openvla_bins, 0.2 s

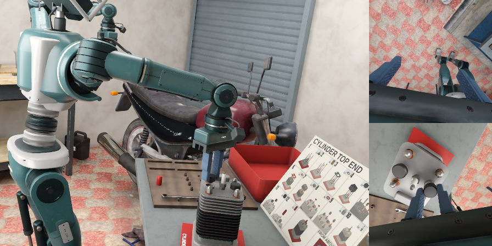R 66 130 995, -11 96 26, -73 10 -68, 26. L -358 -298 1807, -11 96 26, 56 28 -78, 110. Base. Camera 592, 12 -96 -26

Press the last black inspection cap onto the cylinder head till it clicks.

128 129 129 128 128 128 0 128 128 128 128 128 128 255 128 128 128
